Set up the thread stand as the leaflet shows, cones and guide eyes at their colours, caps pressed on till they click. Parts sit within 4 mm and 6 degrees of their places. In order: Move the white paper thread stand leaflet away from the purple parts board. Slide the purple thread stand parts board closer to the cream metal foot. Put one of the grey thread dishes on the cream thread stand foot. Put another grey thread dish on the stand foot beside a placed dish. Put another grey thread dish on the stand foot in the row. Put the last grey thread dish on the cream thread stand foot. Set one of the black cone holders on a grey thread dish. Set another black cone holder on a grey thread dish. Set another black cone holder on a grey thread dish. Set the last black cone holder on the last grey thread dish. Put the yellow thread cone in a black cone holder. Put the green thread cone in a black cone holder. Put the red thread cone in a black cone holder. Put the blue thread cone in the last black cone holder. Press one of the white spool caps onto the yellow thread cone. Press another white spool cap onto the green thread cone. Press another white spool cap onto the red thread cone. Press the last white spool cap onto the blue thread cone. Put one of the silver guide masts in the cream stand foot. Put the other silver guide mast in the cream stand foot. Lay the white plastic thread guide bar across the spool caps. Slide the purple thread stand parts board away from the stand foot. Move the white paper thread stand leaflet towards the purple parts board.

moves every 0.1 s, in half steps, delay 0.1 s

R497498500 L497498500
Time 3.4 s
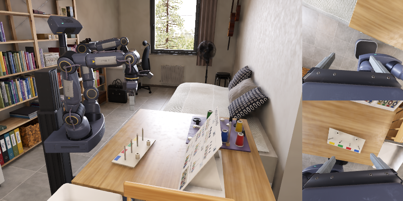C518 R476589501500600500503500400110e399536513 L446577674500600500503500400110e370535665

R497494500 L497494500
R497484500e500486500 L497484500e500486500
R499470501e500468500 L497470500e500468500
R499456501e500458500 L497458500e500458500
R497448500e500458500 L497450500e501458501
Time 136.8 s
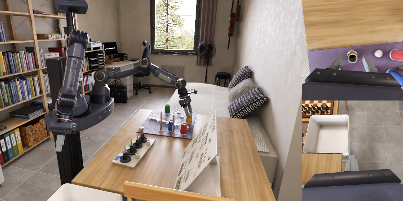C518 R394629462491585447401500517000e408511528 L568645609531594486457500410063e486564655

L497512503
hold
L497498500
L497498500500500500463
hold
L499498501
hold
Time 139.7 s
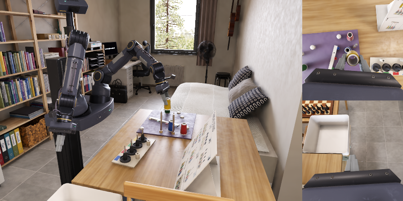C518 R394629462491585447401500517000e408511528 L523608570531594486457500410038e467528642

L416504433
L415522436
L419540441
L425550444
L429558448
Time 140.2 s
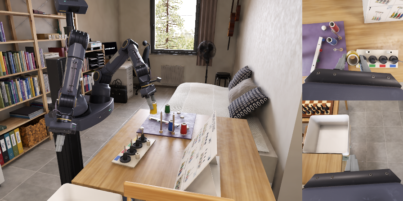C518 R394629461491585447401500517000e408511528 L501611551531594486457501410038e461526629

L439560456
L456548469
L471532483
L486512494
L494502500e506506500
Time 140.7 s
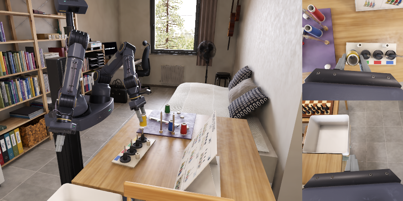C518 R394630461491585447401500517000e408511528 L487625541531594486457501410038e458531616

hold
hold
hold
hold
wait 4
L499510501
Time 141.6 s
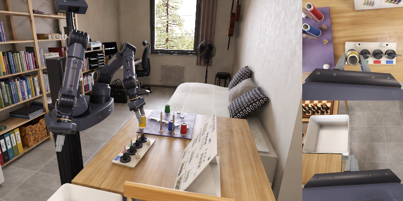C518 R394630461491585447401500517000e408511528 L487626540531594486457500410038e459531616

L499526501
L499544501
L497558503
L498570504
L500572503
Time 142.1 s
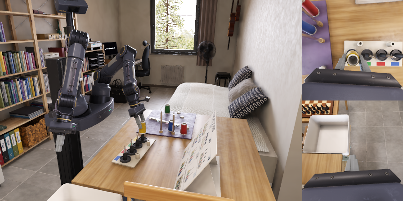C518 R394630461491585447401500517000e408511528 L487637540531594486457501410038e460535612

L500556503
L497532503499500499513
L497514503
L499502501
hold
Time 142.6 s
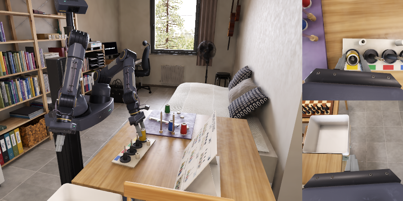C518 R394629462491585447401500517000e408511528 L487648540531594485457500410038e460541607

hold
hold
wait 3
L498476504500500503500
L498450504501500504500e509484527
L502432514501500504500
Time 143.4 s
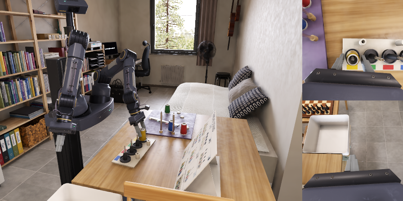C518 R394630461491585447401500517000e408511528 L486647540530594486457500410051e460540608

L507432529503500506500
L518452556504500507500
L530480584504500507500
L537496598504500507500
L537502601504500507500e526490576
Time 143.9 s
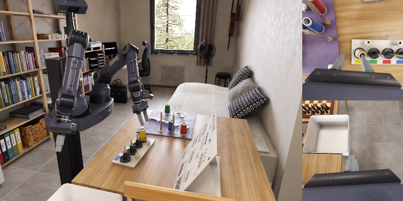C518 R394630461491585447401500517000e408511528 L491633552525596488457500410051e464532622

L536504602504500507500e524494578
L537502604504500507500e517494579
L539502603504500507500e512496576
L540502607504500507500e510498577
L539502605503500506500e508500574
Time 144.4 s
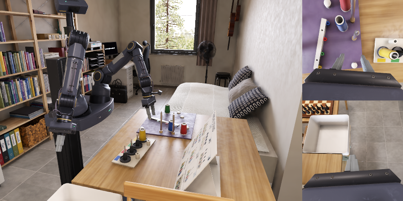C518 R394630462491585447401500517000e408511528 L501634579519598491457500410051e469530644

L537504601503500506500e504504570
L537504601504500507500e502506565
L539502603504500507512e500508562
L539500605505500506500e498508561
L536502602505500506500
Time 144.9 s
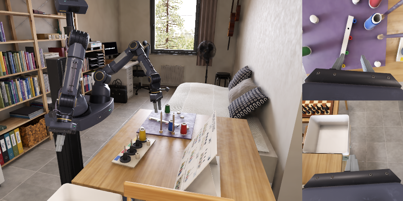C518 R394629462491585447401500517000e408511528 L512635608512599494456500410051e469531663

L537502601504500507500
L539504603504500507500
L539502603504500507500
L537502601503500506500
L536502600503498506500
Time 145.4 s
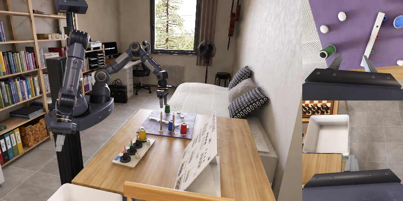C518 R394629462491585447401500517000e408511528 L523636636505600497456500410063e468534677

L532502592505498506500e504526534
L525502572504500504500
L515500546
L506498522501500501500
hold
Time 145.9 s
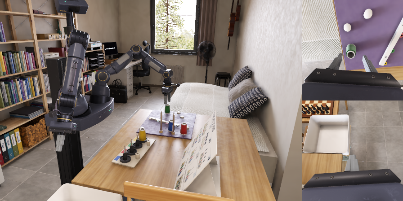C518 R394629462491585447401500517000e408511528 L531637657501600499457500410063e468539686

hold
hold
hold
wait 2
L499514501
L499532501
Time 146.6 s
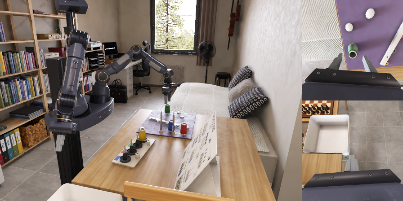C518 R394629462491585447401500517000e408511528 L531637658500600500457500410063e469540686

L499548501
L497552500
L497542500
L499530501
L499514501
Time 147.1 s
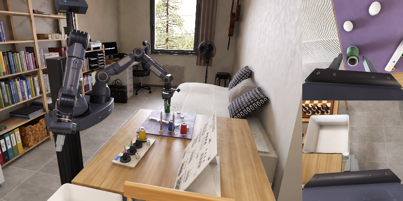C518 R394629462491585447401500517000e408511528 L531648658500600500457500410063e473545685

hold
hold
L497496500500500500463
hold
hold
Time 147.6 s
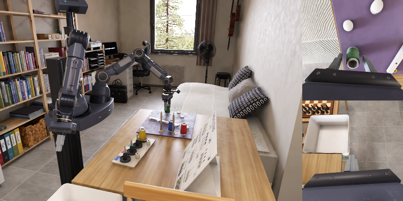C518 R394629462491585447401500517000e408511528 L531650658500600500457500410061e473546685

hold
hold
hold
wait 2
L499476499
L495454491
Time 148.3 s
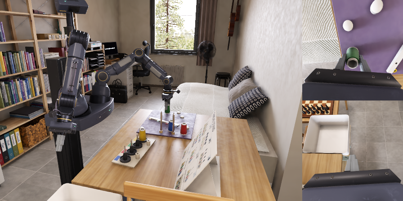C518 R394629462491585447401500517000e408511528 L531650658500600500457500410039e473546685

L485444465
L473450438
L465460413
L461476403e501480462
L460482399e505486461
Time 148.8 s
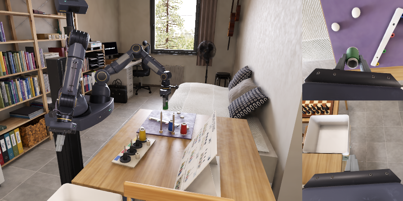C518 R394629462491585447401500517000e408511528 L525638643500600500457500410039e470537680

L459482397e505488455
L458482400
L457484399
L458484400
L459482397
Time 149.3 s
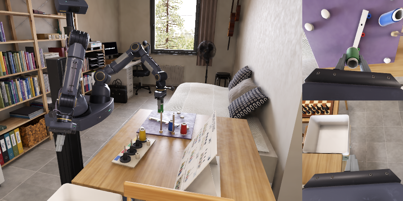C518 R394629462491585447401500517000e408511528 L514633615500600500457500410039e471534667

L458482400
L458484400e506504441
L460484402e505506439
L461484400e502508434
L460482399499500499500e498508429
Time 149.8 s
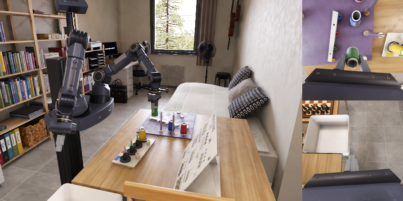C518 R394629462491585447401500517000e408511528 L504629587500600500457500410039e472533650

L457484399e495512426
L458486403e492514426
L458486400e490518423
L460486399e487522420
L460488402e481526420
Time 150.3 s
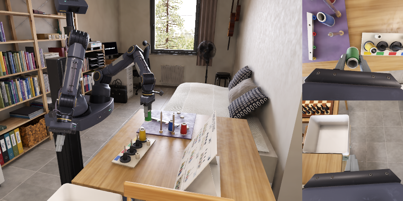C518 R394629462491585447401500517000e408511528 L493625559500600500457500410039e470536630

L457490399e477532415
L458494400
L461498406
L465504413
L474510435
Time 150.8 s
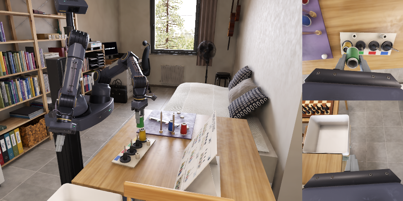C518 R394630461491585447401500517000e408511528 L482624531500600500457500410039e463545607

L482514462
L492508485
L497502497
hold
hold
hold
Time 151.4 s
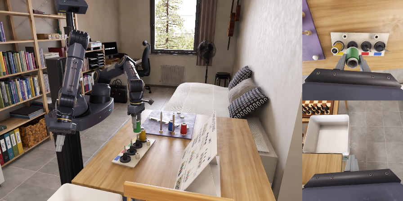C518 R394630461491585447401500517000e408511528 L479627523500600500457500410039e459552598

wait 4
L498510504
L498524504
L500544503
L499560501
L498572504
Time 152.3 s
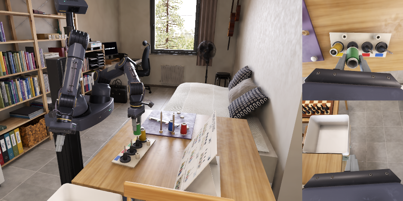C518 R394630461491585447401500517000e408511528 L479632523500600500457500410039e459554597

L500570503
L500554503
L499534501500500500513
L497514503
hold
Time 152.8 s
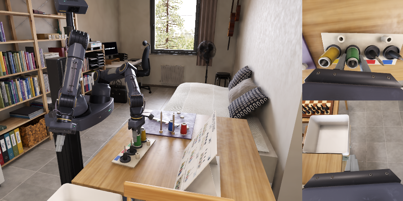C518 R394630461491585447401500517000e408511528 L479648523500600500457500410039e461562594

hold
hold
hold
L500498503
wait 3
L499476501e503494506
L499452501e502484509
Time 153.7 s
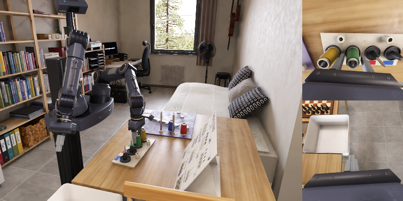C518 R394630461491585447401500517000e408511528 L479649523500600500457500410052e461562594

L504440504
L512442511499504499500
L532452520494514497500
L552466531489522494500
L570474542488528492500
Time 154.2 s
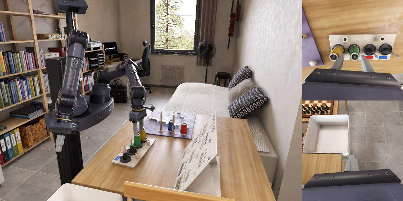C518 R394630461491585447401500517000e408511528 L483635525501600498452499412052e462555599

L580474547486534491500
L584474548486534491500
L583472547486534491500
L583472547485534489500
L583474547485534489500
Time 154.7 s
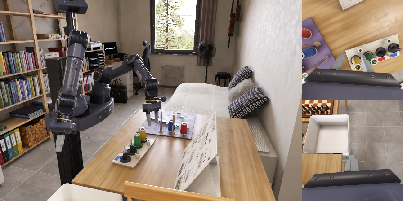C518 R394630462491585447401500517000e408511528 L504629537507599484428494431052e472550616

L581474548486534491500
L581472548486534491500
L581472548486532491500
L581474548486532491512
L578474545486534491500
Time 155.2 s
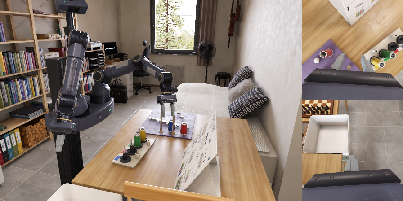C518 R394630461491585447401500517000e408511528 L527621550508595469409494458052e480552633

L578476545485534489500
L571480543486532491500
L562490539489530491500
L544512528492520494500
L527536518496510496500
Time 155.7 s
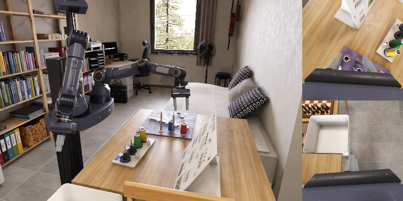C518 R394629462491585447401500517000e408511528 L547616561504589456401498488064e485563637

L512564511497504497500
L503580503
L499572501e507544505
L499546501
L498522504
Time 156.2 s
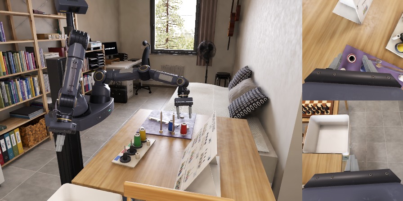C518 R394629462491585447401500517000e408511528 L552633563503588453400500493064e487573637

hold
hold
hold
L497498500
hold
hold
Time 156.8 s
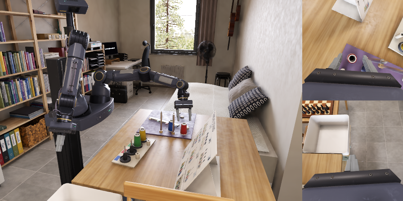C518 R394629462491585447401500517000e408511528 L552636563504588453400500492064e487575638

hold
L497514503
L497530503
L497546503
L498554504
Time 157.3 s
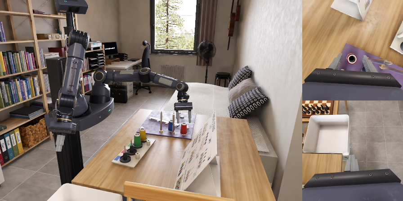C518 R394629462491585447401500517000e408511528 L551640563504588453400500492064e487577638

L498544504
L497528503
L499512501
hold
hold
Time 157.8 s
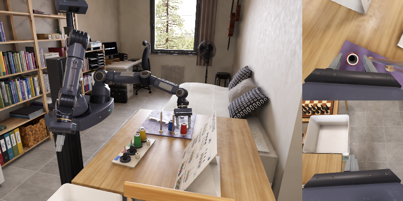C518 R394629462491585447401500517000e408511528 L552649563504588453400500492064e487583637

L497498503500500500463
hold
hold
hold
hold
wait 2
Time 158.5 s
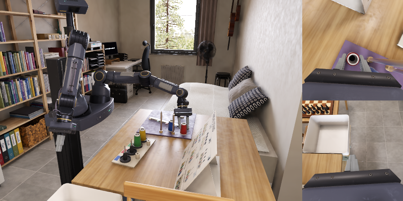C518 R394629462491585447401500517000e408511528 L551649563504588453400500492039e487583637

hold
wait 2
L497474500
L497450494
L497426479
L492414464
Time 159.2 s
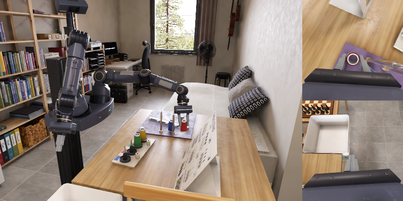C518 R394629462491585447401500517000e408511528 L551642562504588453400500492038e487580637

L473420446
L454442434
L437460425
L427480425e490476480
L422492428e491482481
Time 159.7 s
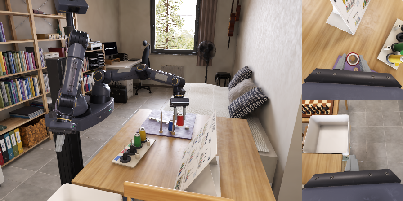C518 R394630461491585447401500517000e408511528 L541626545504588454400500492038e484569628

L417496429
L413498436
L408500440
L409498447
L406498450
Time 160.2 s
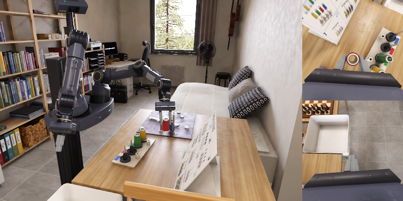C518 R394630461491585447401500517000e408511528 L518626526504588453400500492038e480562623

L402496451
L403496455
L400496455e475480466
L403496458e473482465
L400496461e468480462
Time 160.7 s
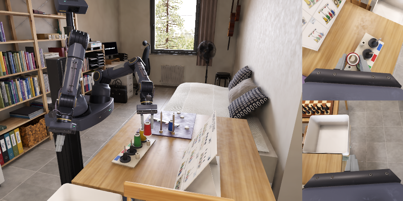C518 R394629461491585447401500517000e408511528 L491626512504588453400500492038e474555615

L410496466e468482464
L430498477
L454498485
L476496495
hold
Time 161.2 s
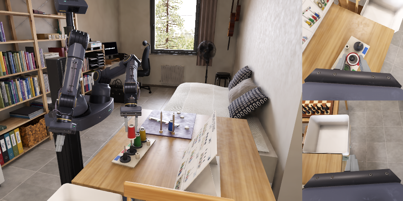C518 R394630461491585447401500517000e408511528 L473626505504588453400500492038e466550607

hold
hold
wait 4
L500510503
L501524501
L501544501
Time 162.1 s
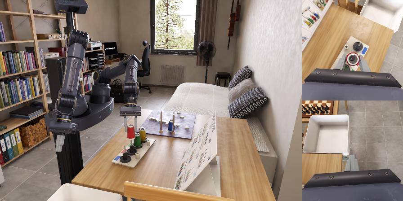C518 R394630461491585447401500517000e408511528 L472626505504588453400500492038e466550607

L500560503
L497572503
L497574503
L500554503
L500536503500500500513
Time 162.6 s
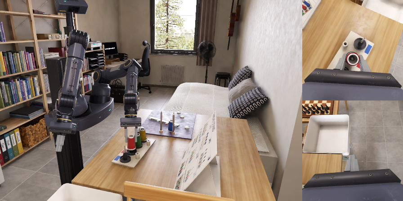C518 R394630461491585447401500517000e408511528 L473643504504588453400500492038e467558603

L500514503
hold
hold
hold
L497498503
hold
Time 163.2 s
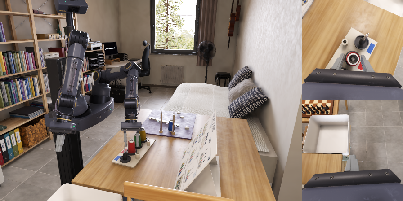C518 R394630461491585447401500517000e408511528 L473648505504588453400500492051e467561602

hold
hold
L499476501
L500454503
L508440509
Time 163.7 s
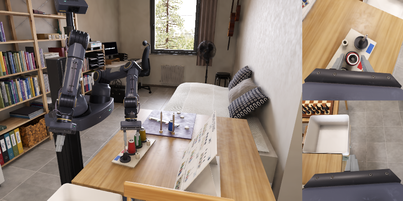C518 R394630461491585447401500517000e408511528 L473645504504588453400500492051e467560602

L520436519500498500500e510472529
L540440539500494500500e518470543
L557448554500490500500e523470555
L565444563500490500500
L560440564500492500500
